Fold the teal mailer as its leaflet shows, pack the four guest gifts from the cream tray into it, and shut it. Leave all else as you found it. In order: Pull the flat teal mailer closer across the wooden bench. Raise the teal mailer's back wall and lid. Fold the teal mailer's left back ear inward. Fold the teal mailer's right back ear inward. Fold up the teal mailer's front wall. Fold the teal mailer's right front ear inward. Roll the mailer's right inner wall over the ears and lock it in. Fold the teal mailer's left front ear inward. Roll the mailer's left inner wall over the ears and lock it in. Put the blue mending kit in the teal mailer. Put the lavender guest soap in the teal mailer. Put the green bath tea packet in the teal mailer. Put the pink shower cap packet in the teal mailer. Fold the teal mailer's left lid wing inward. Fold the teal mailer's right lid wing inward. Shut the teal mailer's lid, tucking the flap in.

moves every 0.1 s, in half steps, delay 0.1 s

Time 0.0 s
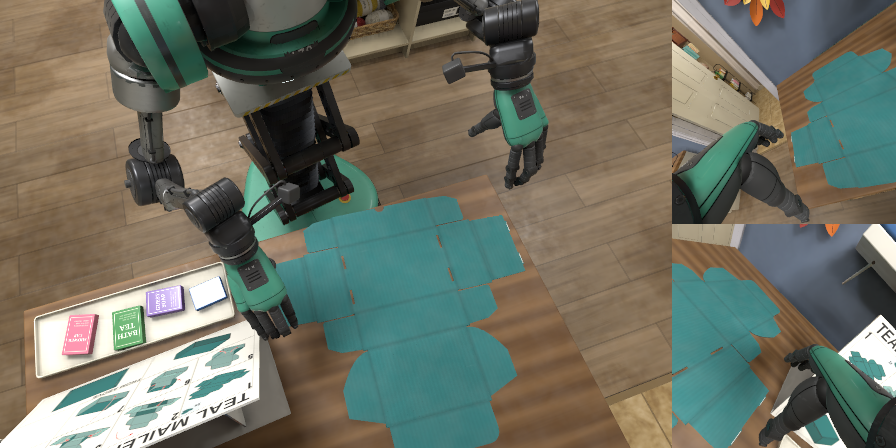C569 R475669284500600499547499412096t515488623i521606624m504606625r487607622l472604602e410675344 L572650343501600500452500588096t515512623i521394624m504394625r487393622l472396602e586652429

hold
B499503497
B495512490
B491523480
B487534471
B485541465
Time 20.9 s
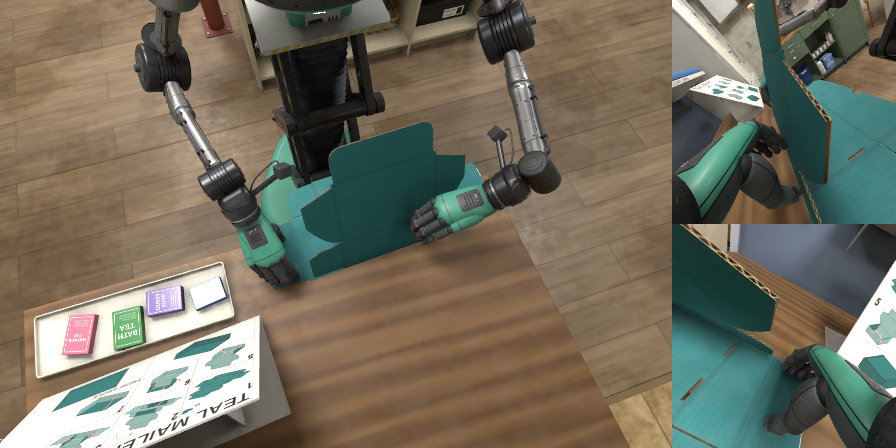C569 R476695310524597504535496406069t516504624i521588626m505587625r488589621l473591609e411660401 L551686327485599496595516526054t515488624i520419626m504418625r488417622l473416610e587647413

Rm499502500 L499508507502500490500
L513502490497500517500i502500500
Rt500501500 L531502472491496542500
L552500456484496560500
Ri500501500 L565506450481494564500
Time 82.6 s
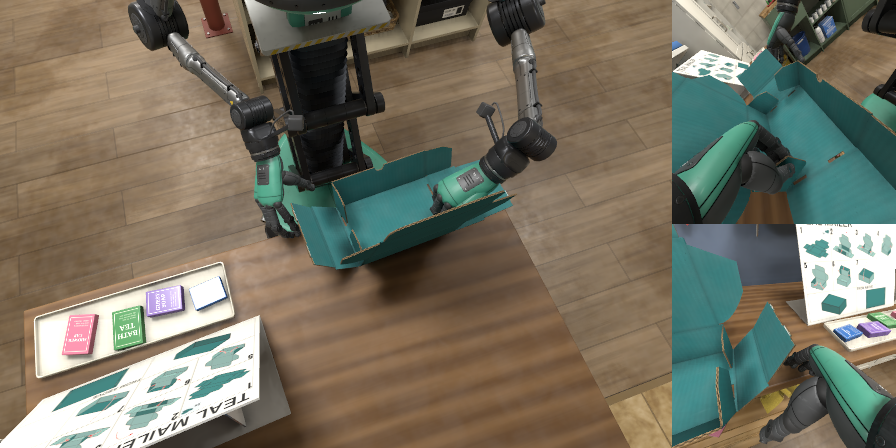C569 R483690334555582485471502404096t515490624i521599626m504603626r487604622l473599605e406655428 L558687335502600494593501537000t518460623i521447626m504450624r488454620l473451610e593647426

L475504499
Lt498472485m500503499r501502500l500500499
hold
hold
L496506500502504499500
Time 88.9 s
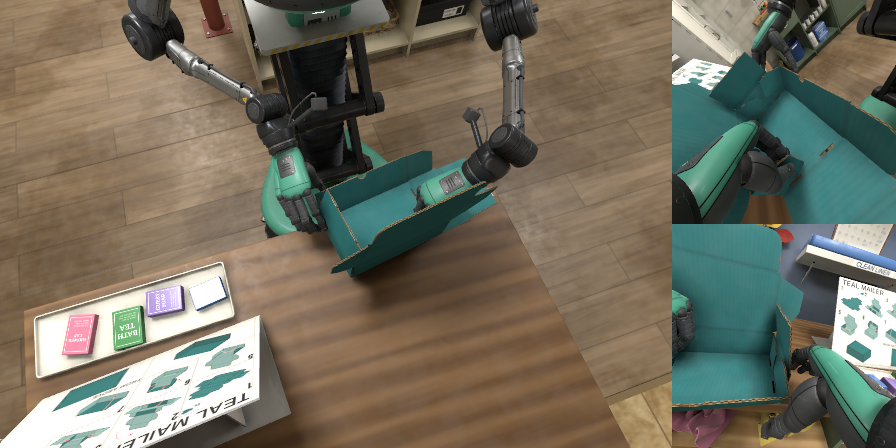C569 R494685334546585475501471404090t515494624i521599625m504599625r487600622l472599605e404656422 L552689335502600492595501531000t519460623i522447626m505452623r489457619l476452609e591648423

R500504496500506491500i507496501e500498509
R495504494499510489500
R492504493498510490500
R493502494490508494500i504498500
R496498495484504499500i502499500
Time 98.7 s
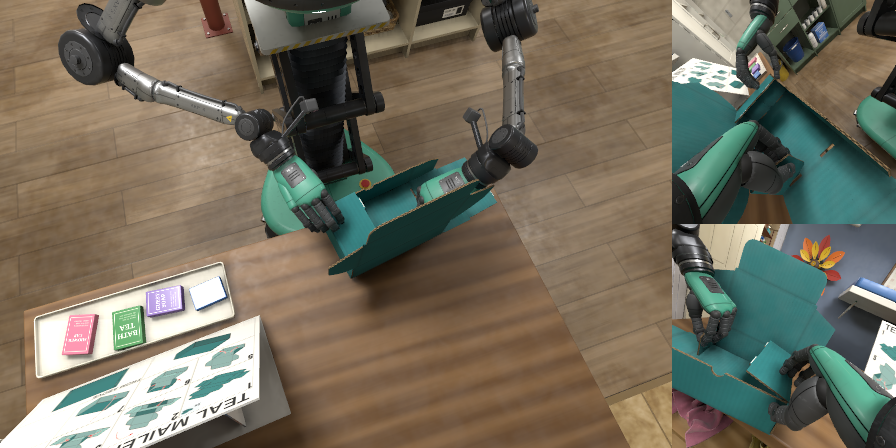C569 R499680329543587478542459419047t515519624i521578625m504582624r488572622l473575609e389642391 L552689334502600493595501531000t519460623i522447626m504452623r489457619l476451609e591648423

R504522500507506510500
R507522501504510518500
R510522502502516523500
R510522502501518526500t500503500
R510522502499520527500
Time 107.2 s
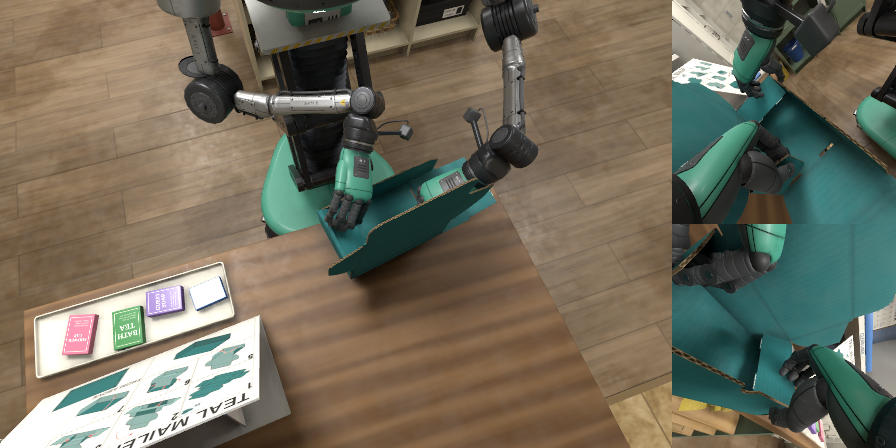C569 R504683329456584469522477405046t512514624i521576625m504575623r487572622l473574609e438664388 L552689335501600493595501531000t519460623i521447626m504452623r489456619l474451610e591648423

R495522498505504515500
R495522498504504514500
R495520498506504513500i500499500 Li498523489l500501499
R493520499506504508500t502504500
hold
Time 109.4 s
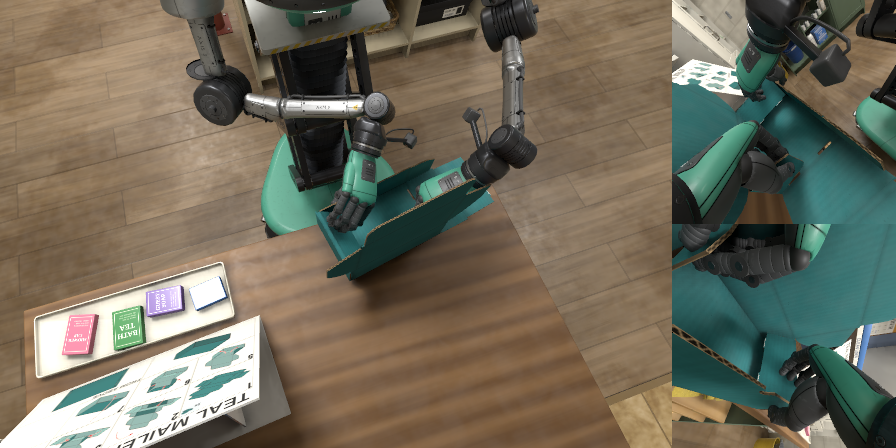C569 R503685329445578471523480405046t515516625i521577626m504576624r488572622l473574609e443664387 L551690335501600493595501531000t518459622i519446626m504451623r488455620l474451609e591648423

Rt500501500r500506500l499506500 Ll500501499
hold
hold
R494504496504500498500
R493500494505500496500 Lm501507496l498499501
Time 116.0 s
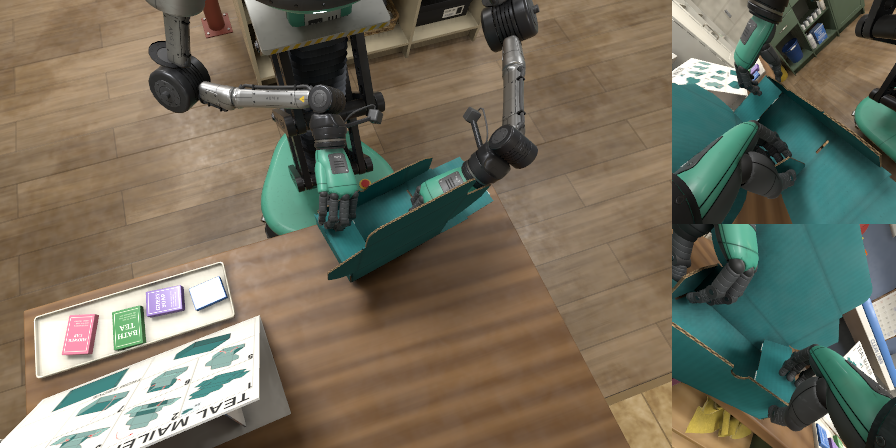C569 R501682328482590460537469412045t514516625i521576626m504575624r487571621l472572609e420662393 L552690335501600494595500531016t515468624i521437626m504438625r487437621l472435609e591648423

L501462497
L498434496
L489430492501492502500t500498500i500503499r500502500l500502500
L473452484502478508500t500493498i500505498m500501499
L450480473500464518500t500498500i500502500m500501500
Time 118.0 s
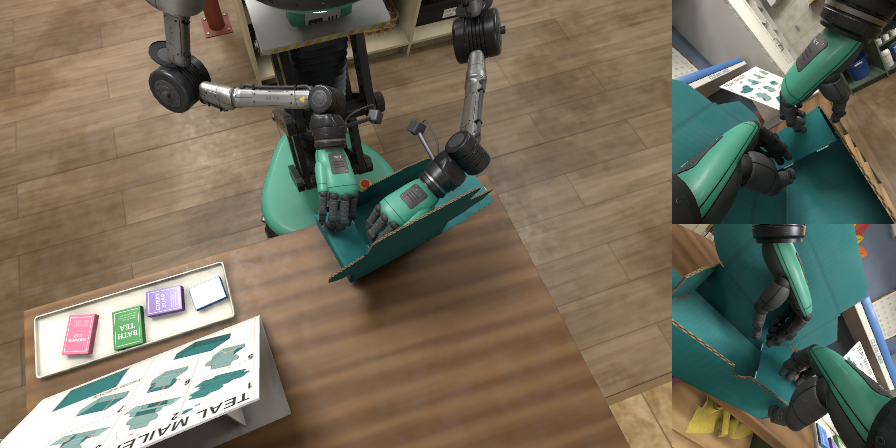C569 R501682328482590460537469412045t514516625i521576626m504575624r487572621l472572609e420662393 L523683320472593479575536555012t515467624i521440626m504439625r487439621l473437609e576657421

L482528484493500512500l498500500
L485528487494500511500
L488526488494500510500
L487526491495500509500
L486524489495500509500i501499500
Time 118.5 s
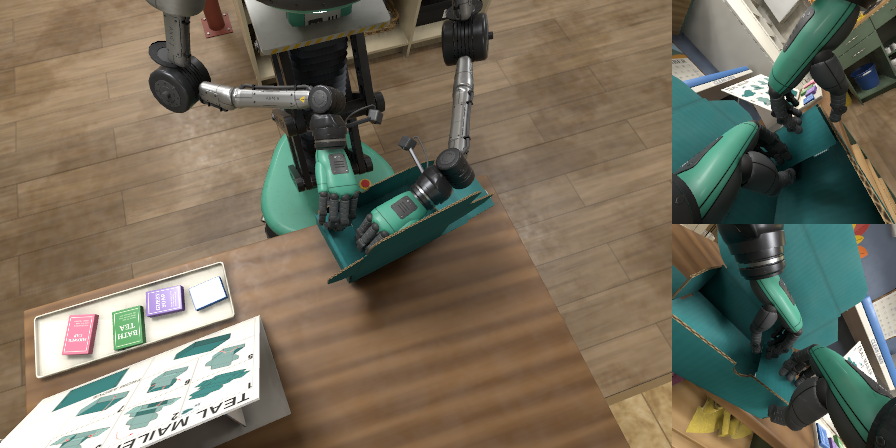C569 R501682328482590461537469412044t515516625i521576626m504575625r487572621l472572609e420662393 L518689317463589472572546552011t515466624i521441626m504439625r487439621l472437609e571659421

L486522489495500509500
L484518490495500509500
L485516492496500506500i500498500l501500500e491500495
L485514492498500505500e498498492
L489512492497500504500e501498493
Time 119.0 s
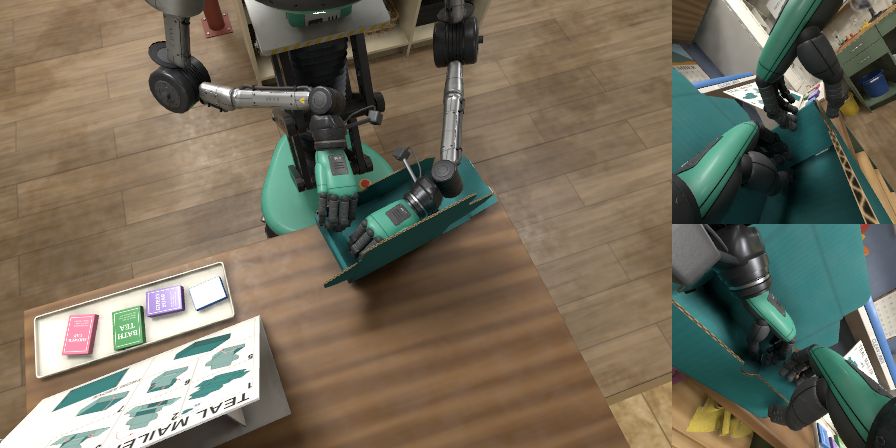C569 R501683328482590461537469412044t515517625i521576626m504575625r487572621l472572609e420662393 L514694314457584468568554549011t515466624i521441625m504439625r487439621l472437609e566661421

Le498500496
Rt500502500i500499500m500499500
Rt500500499i500501500m500502500r500506501l500508500 L496502497t500503501i500497501
Rt500502500i500499500m500499500r500497501l500499500
Lt500503501
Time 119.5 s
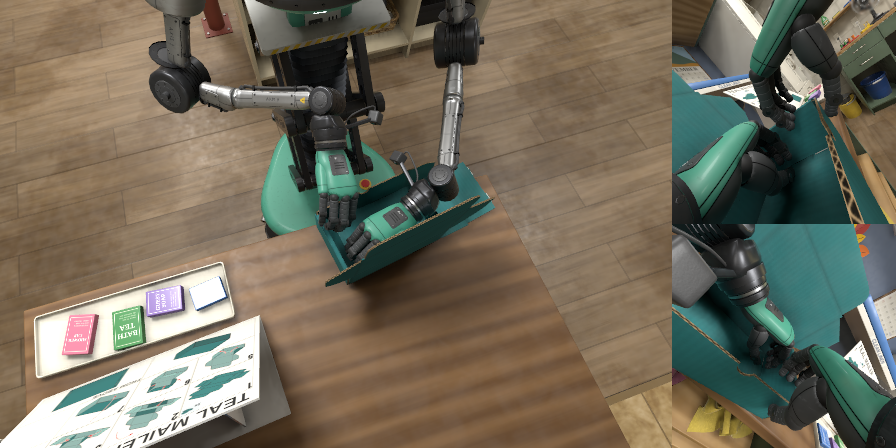C569 R501683328482590461537469412043t515517625i521575626m504575625r487573621l472573609e420662393 L513695314455583467567556549010t515465624i521441625m504439625r487439621l473437609e567660420

Rt500499500i500502500m500502500r501505501l500504500 L497506499t500504501
Rt500498500r501507501 L497512499
Rr501508501 L497514499t500506501i500495501m500499500r500499500l500499500
Rr501508501 L496514497t500507501i500495501
Rr501507502 Lt500510501i500494501m500498500r500498500l500498500
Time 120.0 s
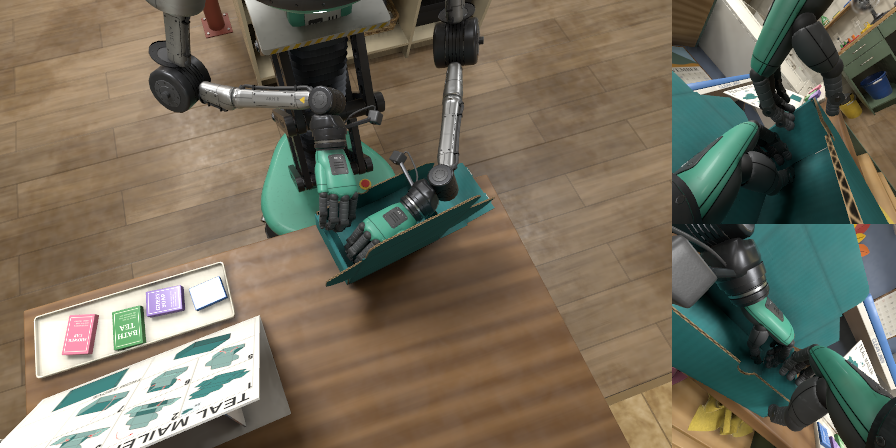C569 R501683329482590461537470412046t515516624i521577626m504578626r487576620l472580609e420662393 L513695314455583466567556548009t515464624i521440625m504439625r487439621l473437609e566660420

L494512496502500499500t500511501
L494510496503500496500t500514502i500493501m500498500r500497500l500498500
L493508494t500515502m500498500
L493508494503500496500t500517503i500490501m500496501r500497500l500497500
Rr500501501 L493508494505500496500t500517503m500495501l500498500
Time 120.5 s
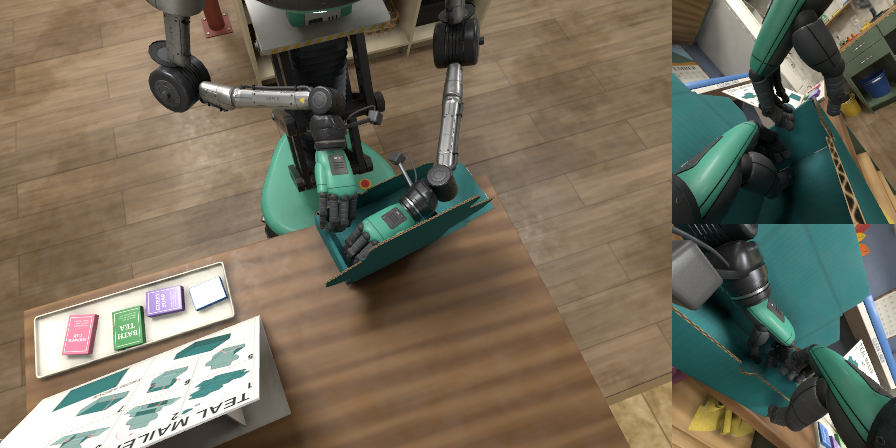C569 R501683329482590461536470412047t515516624i521577626m504578626r488580622l472580609e420662393 L512695313456584467568555549012t515465623i521438625m504438625r487436621l473434609e566660419

Rr500497501 L494508496t500519503i501489501m500494501r500497500l500497500
Rr500495500 L495508498503500496500t499520502i501490501
L496510500503500496500t499522502i501489501m500495500r500497500l500497500
Rr500497499 L497510499t498522502
L497512499503502496500t498522502
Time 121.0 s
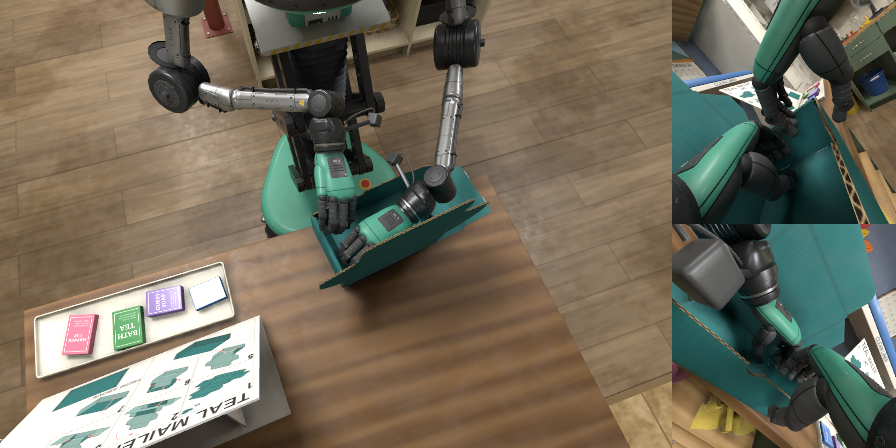C569 R501685328482591463536471412047t515516624i521577626m504578626r488579622l472580609e420662393 L511695312458585469569552550024t516470623i521432625m504431626r487432621l473430609e567659418

Lt498514502i500495501m500500499
Lt499500500i500502500m500503499
Lt500491498i500506499m500505499
Lt501485496i499510498m500506499
hold
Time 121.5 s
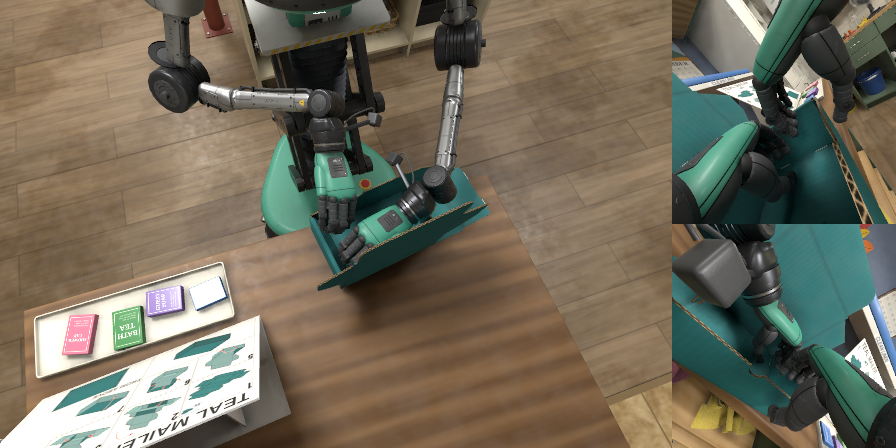C569 R501685328482591463536471411047t515516624i521577626m504578626r488578622l472580609e420662393 L511695312459586470570551550022t516469622i521432625m504432625r487431622l473429609e567659417

Lt500495499
Lt498515504i501492502m500496501
Li501490503m500495502
Li501489503
Lt499513503i501492502
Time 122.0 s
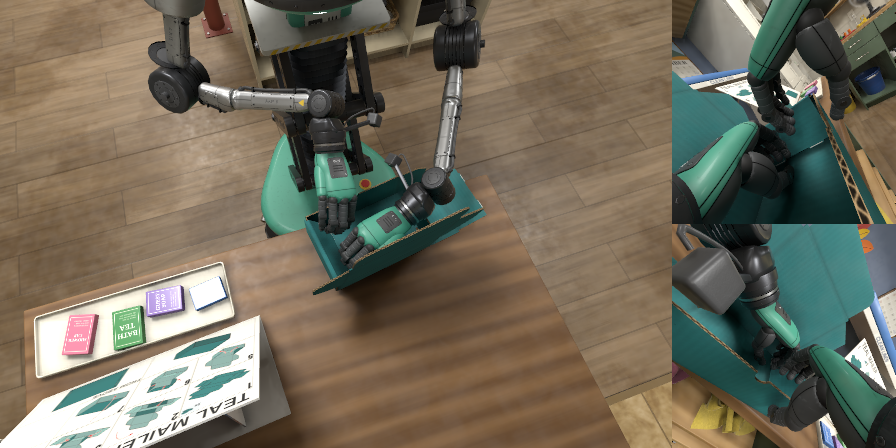C569 R501685328482591463536471411047t515516624i521577626m504578626r488578622l472580609e420662393 L511696312459586470570551550016t516464622i521435625m504432625r487431622l473429609e566659417

Lt499514503m500501500
Lt499515503i500496500
Lt498516503
R499496498 Lt498517503
R498480501 Lt498518503i500498500
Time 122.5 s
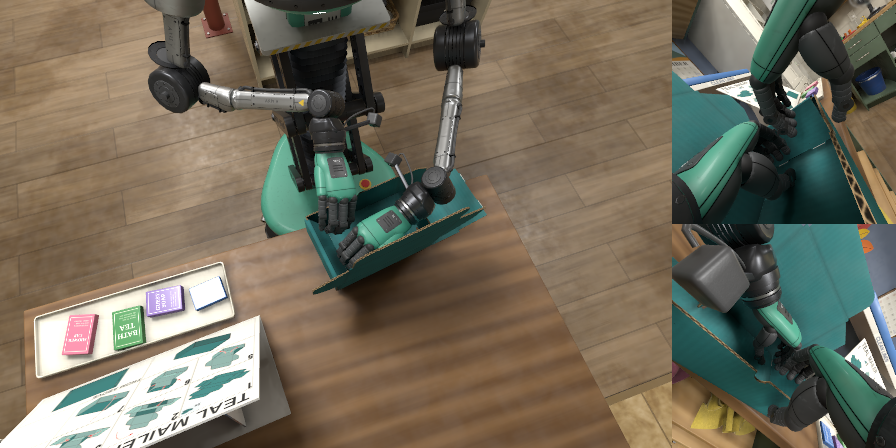C569 R501685328482591463536471411047t515516624i521577626m504578626r488578622l472580609e420662393 L511695312459586470570551550022t516468623i521429626m504432626r487431622l473429609e566659417

R498462501 Lt498519503i500499500
R498452501 Lt498520502
R496452500500498500500t500503500i500497500m500497500r500497500l500497500 Lt498520502i500499500
R491462495504494498500t500505499i500497499m500498499 Lt497521502i500499500
R483472492508488498500t501513498i500493499m500496499 Lt497521502i500500501
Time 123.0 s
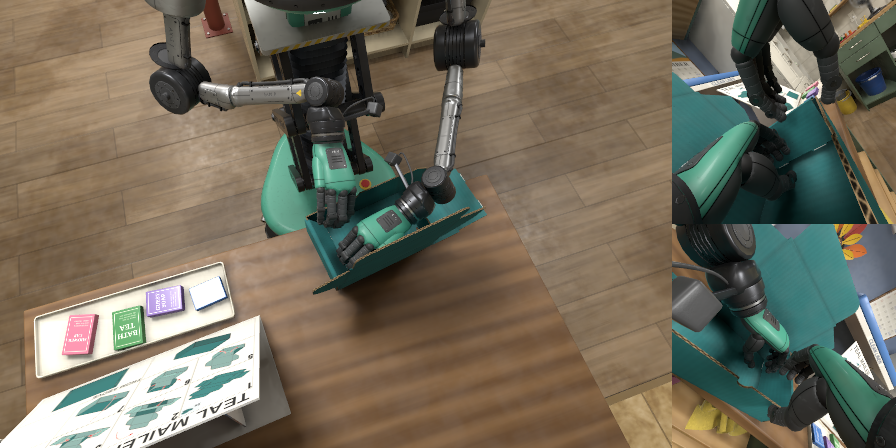C569 R500676329483591463537471412046t515516624i521577626m504577626r488578622l472580609e421662392 L511694312459586470570551550025t516471624i521430625m504432626r487431622l473429609e567659417

R473480484517474499500t500502500i500498500m500499500 Lt497522502i500500501
R464482479525462497500t500507499i500495500m500497500
R455484475533450495500t499495501i500502500m500500501e413446461 Lt497522502
R452486474537442494500i500502500 Lt497522501i500499500
R455486475538436496500m500501500 Lt497523501
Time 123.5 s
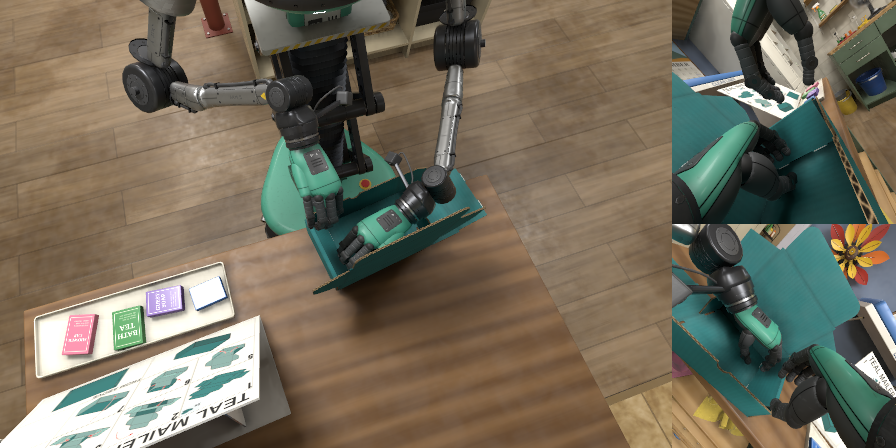C569 R493671326492597475558484420033t515525623i521571625m504573625r488575622l472577609e408656387 L511694312458586470570551550025t515472624i521432626m504432626r487431622l473429609e567659417

R462488476533434495500t500502500i500497500m500496499r500496500l500496500 Li500499500
R475490481527436496500t501505500i500498500m500498500r500495500l500495500 Lt497523501i500498500
R486496484521440497500t502516497i500492499m500496499l500495500
R497504488514440496500t500501500i500500501m500501500 Lt497524500i500498499
R505510487506438495500t501510498i500494499m500496499
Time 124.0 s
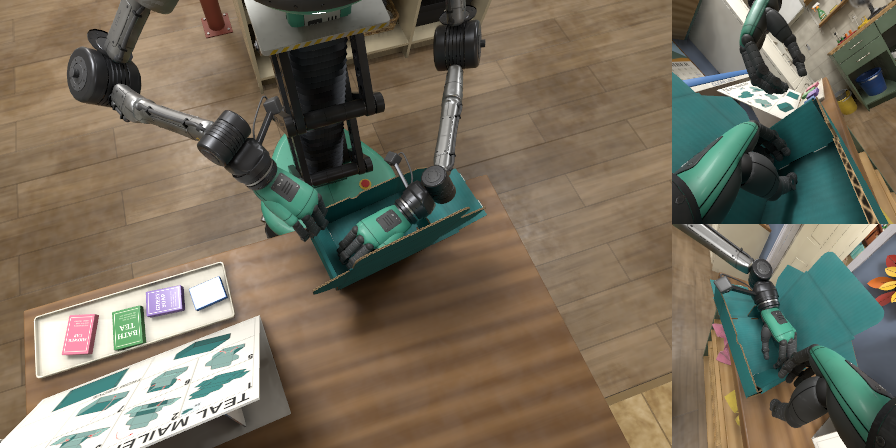C569 R485668322500600499592499460030t515526624i521570625m504572625r488571622l472573609e396641376 L510694312459586470570551550026t515473624i521432625m504432626r487431622l473429609e567659417

R509516482503436492500t499494502i500501501m500499501
R510518480500436491500t499496501 Lt497524501
R512522479499438489500 Li501498501
R512520479497440488500i500501500 Lt496524501
R510518480498448490500
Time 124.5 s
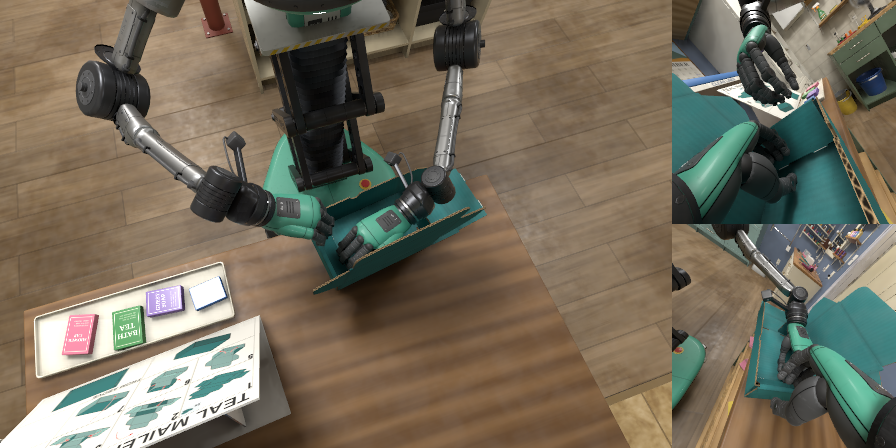C569 R487672318505600503599494513029t515526624i521569626m504570626r488570622l472572609e403641367 L510694312459586470570551550027t515474624i521432624m504432626r487431622l473429609e567659417

R508514483499458494500 Li500498501
R504510489500476496500
hold
hold
hold
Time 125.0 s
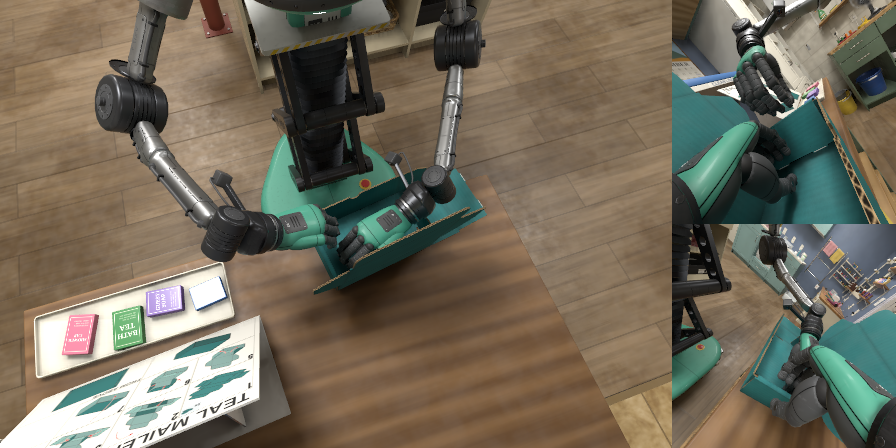C569 R488675315510599505590489541030t515525624i521569626m504570626r488570622l472572609e411642362 L511694312459586470570551550027t515475624i521432625m504432626r487431622l473429609e567659417

R499500498504500494500t500504500i500496500m500496500r500496500l500496500
R498502496507498486500t500505500i500494500m500494500r500495500l500495500 Lt497523502
R496502497510498480500t500505500i500494500r500495500l500495500 Lt497522502i500498501
R495504498512498474500t500505500i500494500m500494500r499495500l500495500
R495504498513500472500t500504500i500494500m500494500r499495500l500495500
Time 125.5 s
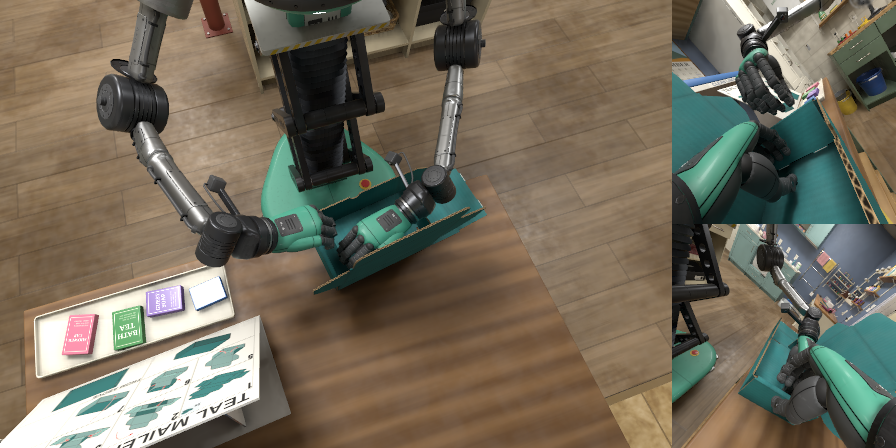C569 R488675315518598509589480542021t515529624i521564626m504565626r488566622l472567609e411643363 L511694312459586470570551550027t515475625i521432625m504432626r487431622l473429609e567659417

R495504498513500472500t500504500i500494500m500494500r500495500l500495500
R496504495513498472500t500504500i500493500m500494500r500494500l500495500
R496504495513498472500t500504500i500493500m500494500r500494500l500495500
R496506497514498473500t500505500i500493500m500494500r500494500l500495500 Lt498522500
R496504497513498476500t500505500m500494499r500494500l500495500
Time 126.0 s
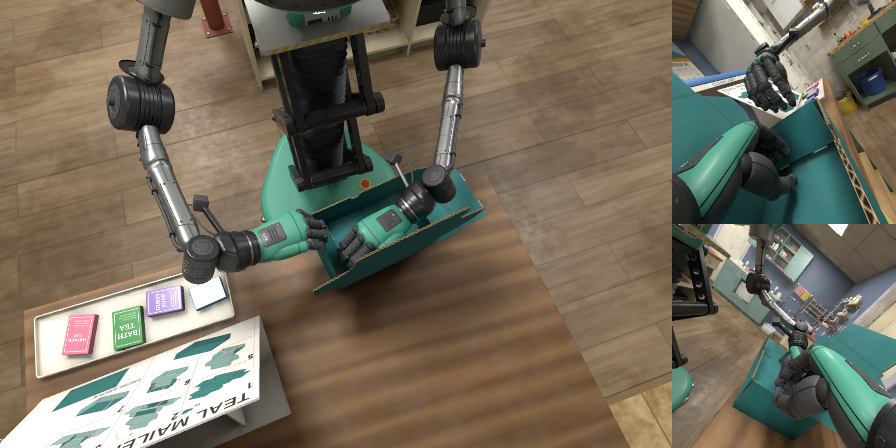C569 R488675315541589520580454539006t515535624i521555626m504556626r487558622l472560609e413646366 L511694312459586470570551550027t515474625i521432626m504432626r487431622l473429609e567659417

R497504499509498478500t500505500r500495500l500495500 Li500497500
R497502499508498483500t500505500
R499502498506500489500t500504499i500497499 Lt498521501
R499502498503500496500t501515494i499491496m500496498
Rt502516493i499490496
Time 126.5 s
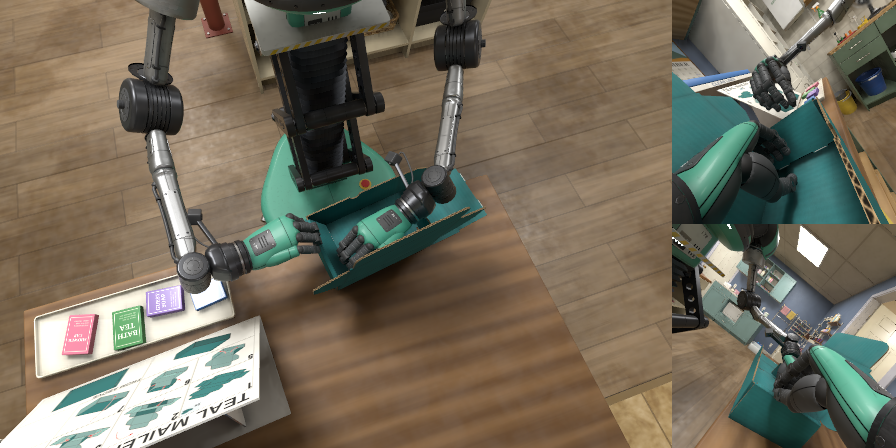C569 R487675315555579527570438535000t515540625i521551626m504550625r487551622l472553609e416648367 L511694312459586470570551550028t515474624i521431626m504432626r487431622l473429609e567659417

Rt501509496i499494497m500498499 Li500499500
R501500497t501501499i499497499m501500500
R501500497502500499500t501500499i500499499m500501500r500501500 Lt498520501
R501500497503500496500t500498500i500502500m500504501r500503500l500503500
R500500496503500492500t500495501i500508501m500507501r500506500l500506500
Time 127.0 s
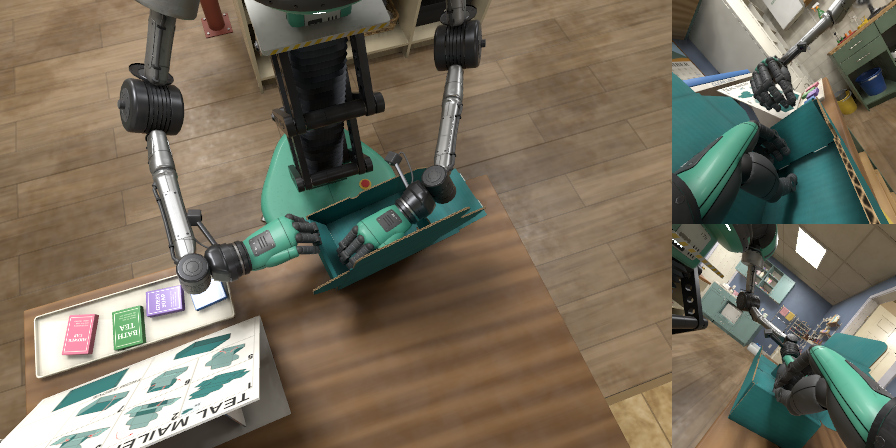C569 R487676316556578528570438535000t515541623i521551625m504550625r487551622l472553609e416648367 L511694312459586470570551550028t515474624i521431625m504432626r487431622l473429609e567659417

R498500496504500489500t500494501m500507501r500506500 Li499499500
R498500496506500489500i500505500m500505500r500505500l500505500
R499502498506500490500t501498500i500501499l500502500
R500502496505500491500
R500500496505500491500 Lt498519501
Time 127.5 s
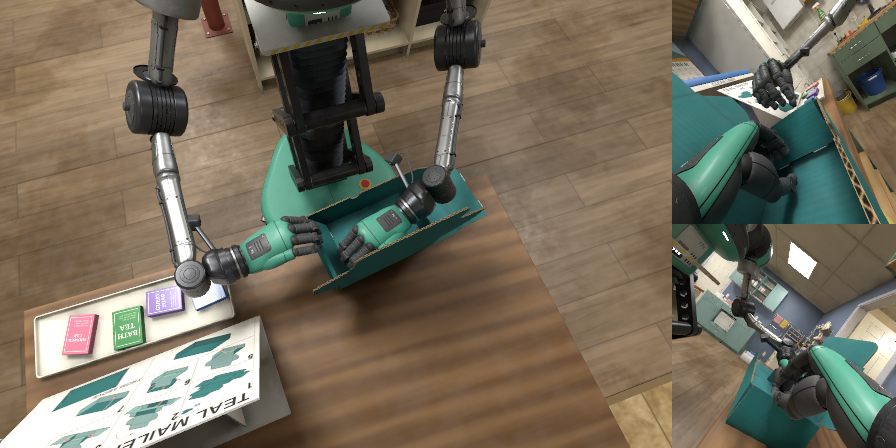C569 R487675315562572531564431532007t515536624i521558625m504558625r487558622l472560609e418649367 L511694312459586470570551550027t515474624i520431625m504432626r487431622l473429609e567659417

hold
Li501499501
hold
hold
hold
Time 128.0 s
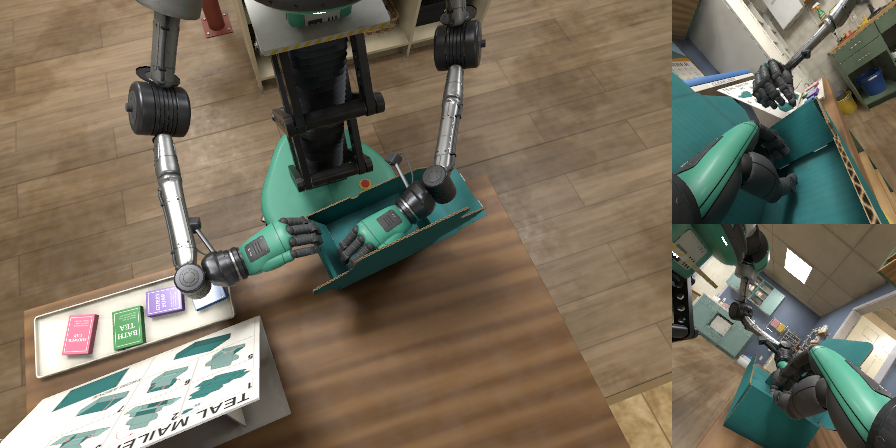C569 R487675315564569532562428531007t515536624i521558625m504558625r487559622l472560609e419650366 L511694312459586470570551550027t515474624i521431626m504432626r487431622l473429609e567659417

R500510500
R503520501
R503524501 Lt497519501
R502520499 Li500500499
R502516499
R504512500
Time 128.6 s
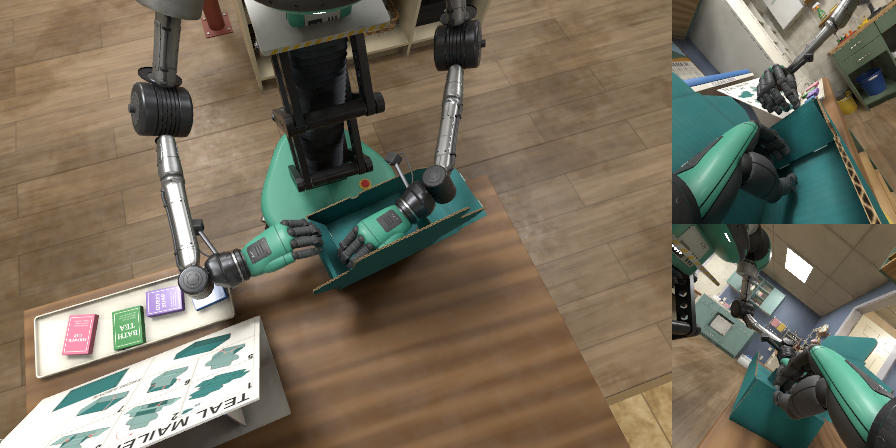C569 R487679315564569532562428531007t515536624i521558625m504558625r487559622l472560609e420650366 L511694312459586470570551550027t515474624i521432626m504432626r487431622l473429609e567659417

hold
Lt497518502
hold
Li501499501
hold
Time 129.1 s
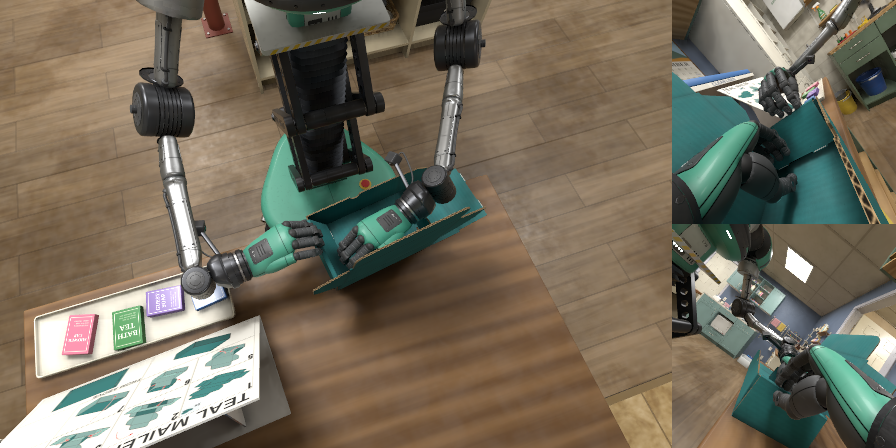C569 R488680315564569532562428531007t515536624i521558625m504558625r487559622l472560609e421650366 L511694312459586470570551550027t515474624i521432625m504432626r487431622l473429609e567659417

L501514502
L500508500500502500500i500498501
L498504501500504500500
Ri500499500 L497500499t498517501
L497500499500502500500t500502500i500501500m500501500r500502500l500501500
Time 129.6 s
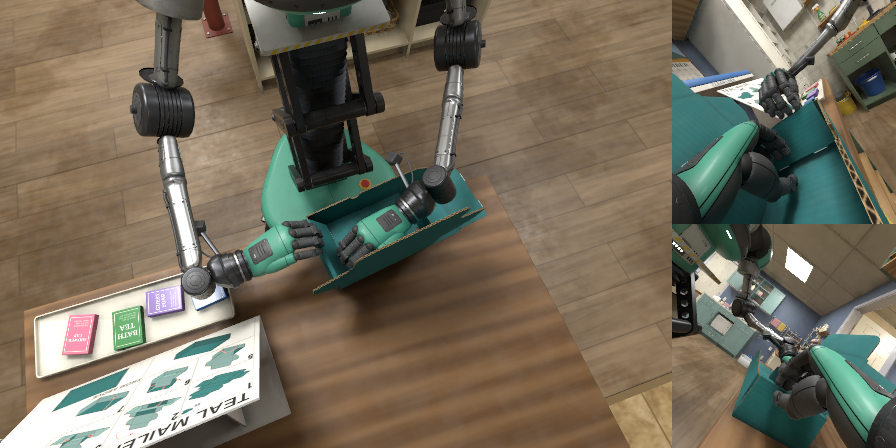C569 R488680315564569532562428531007t515536624i521558625m504558625r487559622l472560609e421650366 L510693312458586470570551549028t515476625i521433626m504432626r487431622l473429609e567659417

L497504499t501492498i500503499m500502499
L497506499t502483496i499507498m500504498r500503500l500503500
R500502500 L495504498t502477494i499510497m500505498e506494495
L495500498498500501500t503474491i499512496m500507498r500503500l500503500e508494494
R500502500 L496500497i500509497m500506499
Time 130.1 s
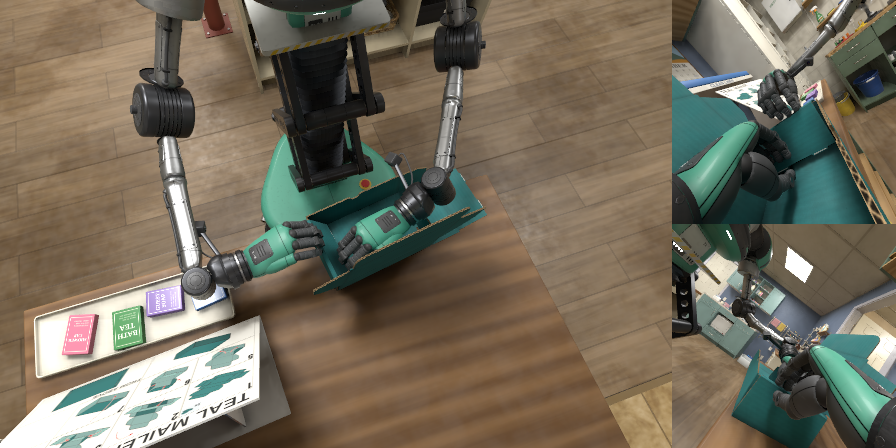C569 R488680315564569532562428531007t515536624i521558625m504558625r487559622l472560609e420650366 L509694312458586471571551549012t516465622i521440624m504436624r487434621l473431609e567659416

L496502497t501494499i500504500m500503500r500503500l500503500
Lt500498500m500502500
Ri499499500 L496500497t500500501i500503500m500501501r500502500l500503500
L494500496t499513505i500494502m500497502
L493502494499500503500t499509504i500496502m500497502r500502500l500502500
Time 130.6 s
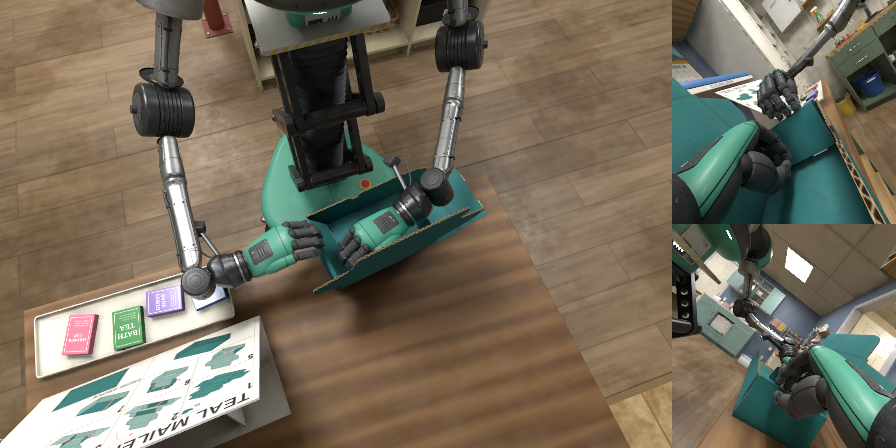C569 R488680315564569532562428531007t515536624i521558626m504558625r487559622l472560609e421650366 L509694311457585470570552548000t516455620i521445623m504442623r487437621l473435609e567658415

Ri500499500 L491504495t499510504i500495502
Rm500499501 L491506495497500504500i501496502m500499501
L486508493495500504500i501496502
L487508495498500505500i501496501
L492506497499500503500
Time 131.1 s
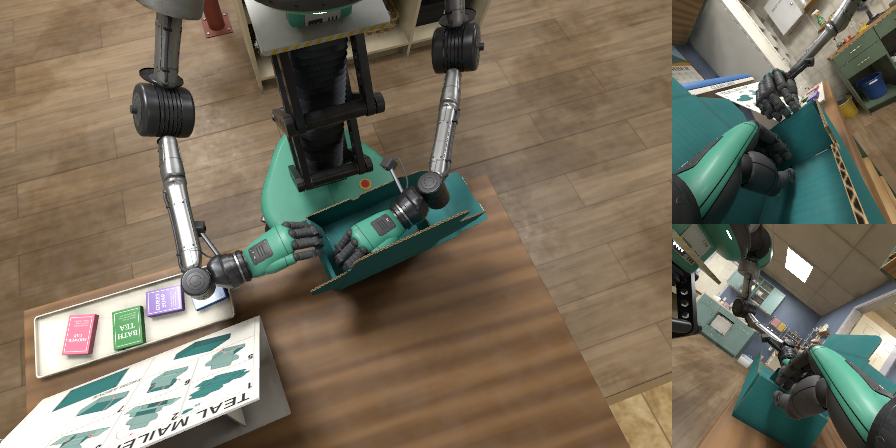C569 R488680315564569532562428531007t515536624i521558626m504558626r487559622l472560609e421650366 L507695310455584468569555547011t515466624i521441626m504440625r487439621l473437609e565659415

Li500496500
Ri501500499 Li500496501
Rm500501499 Lt500502500i500496501
Li500496501
L492502497500504500500
R503502501 L489502494500508500500m499500500
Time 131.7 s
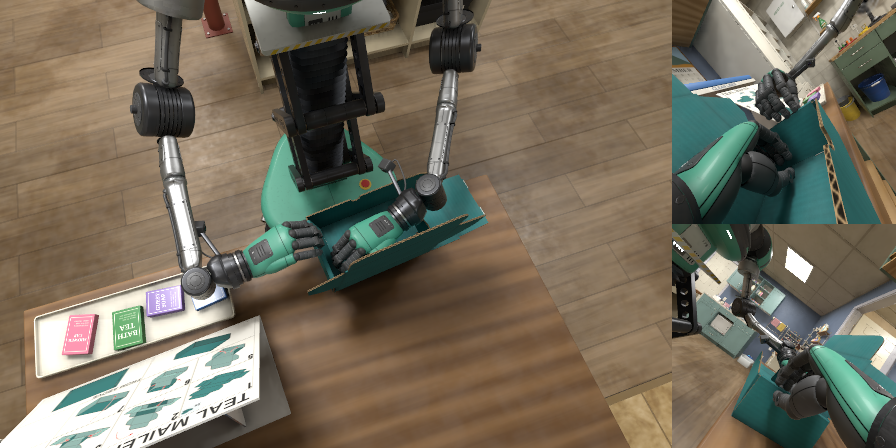C569 R488680315564569532562428531007t515536624i521558625m504558625r487559622l472560609e421650366 L506695309454583468568556547010t515465624i521440625m504440625r487439621l473437609e564659414

R503504501 L486502493t500503501i500496501
Rt500503499r500495500l500496500 L486504493i500495502
Rt500507498i499498499m500499499 L487506495502502499500t501503501
L487508495i500493502m500499500
R504504500m500499500 Lm501500500
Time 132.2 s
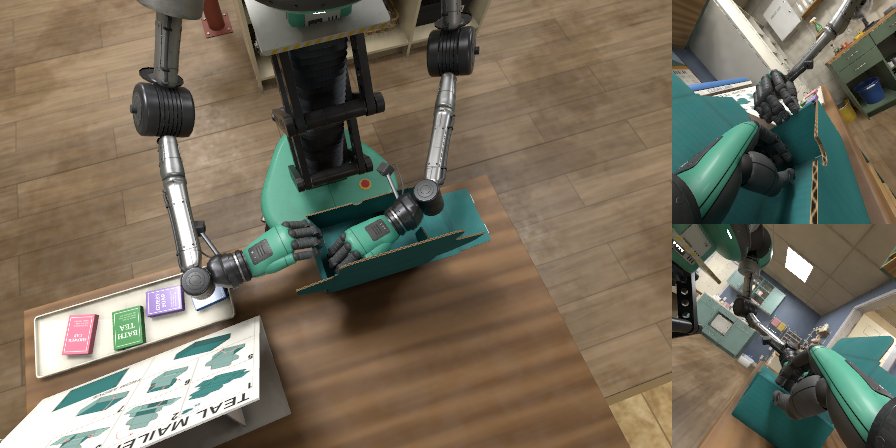C569 R488681315564570532562428531007t516536624i521558625m504558624r487555622l472557609e421650366 L503695308453583470570556544010t514466624i521443625m503440625r487439621l473437609e562658411

Rt499506498 Li501491502
Li501490503
Rt498505499 Lt501504501i501490503
Lt501504501i501489503
L496510502
L495514503t501505501i501488503
Rt497505498 L495516503
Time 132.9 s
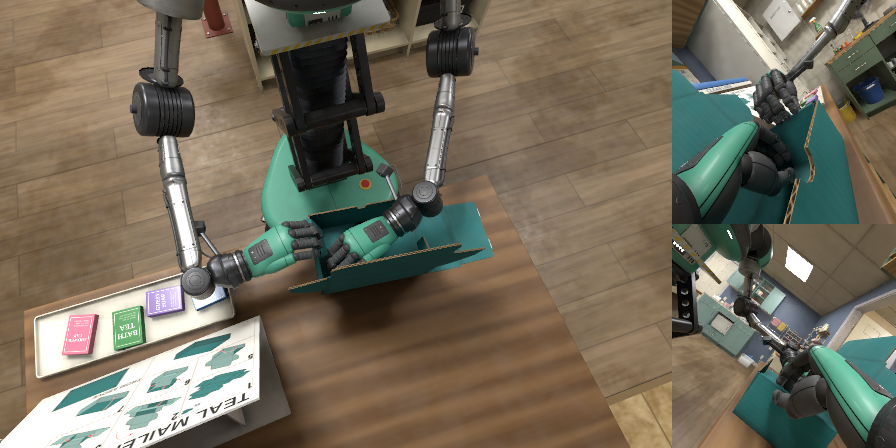C569 R488681315564570532562428531007t517537624i521559625m504558625r487555622l472556609e421650366 L503695308453583470570556544009t515465624i521442625m504440625r487439621l473437609e562657411

Li502488503
L494516501i502487502
Lt501507502i502487503
hold
R504502498t496505498 Lt500508502i501487503
R496498497 Lt500509502
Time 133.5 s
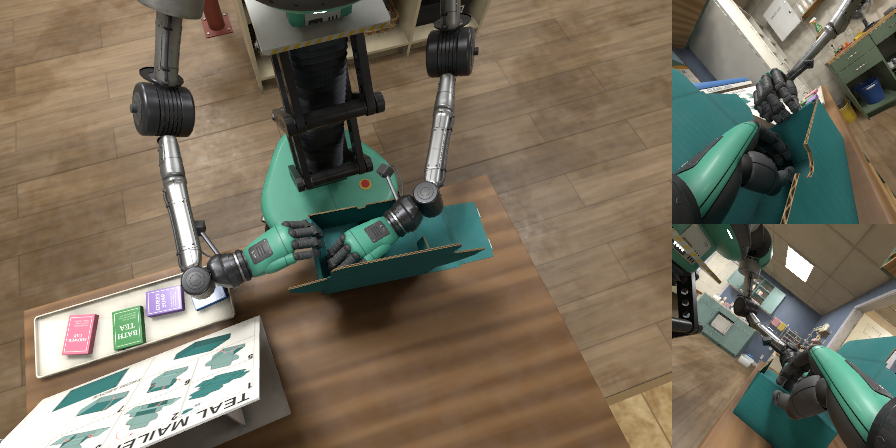C569 R488681315564570532562428531007t517536624i521558625m504558625r487554622l472556609e421650366 L503695308453583469570556544009t516464624i521441625m504440625r487439621l473437609e561657410

R489494494501504497500
R473496486502522495500t497505499 Lt500510502i501487503
R465502477501538493500 Lt499511502
R471514472502536495500t502503500r500502499l500501500 Lt499513503
R488522466501522497500r500499499l500499500 Lt498514503i500493501
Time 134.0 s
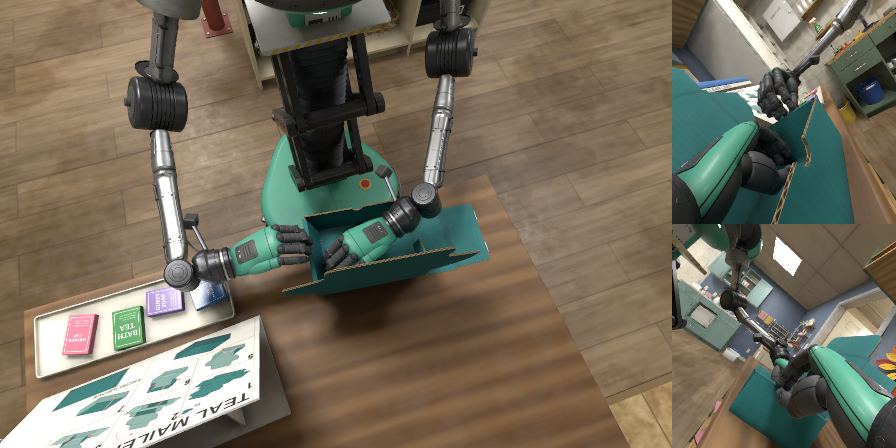C569 R483680312571567521564426520001t513541623i521556624m504558625r487554622l472556609e416651371 L502696307452583470570556544010t517462623i522434627m504440625r487439621l473437609e561657410

R503528463t502495502i500502502m500498500r500504500l500504500 Lt498515503i500495500
R510532469m500494499 Lt498516503i500497500
R516530482m500489497 Lt498517503i500498500
R520526491m500485496 Lt498517503i500499500
R518524496i501502500m500482495 Lt499518503i501500500
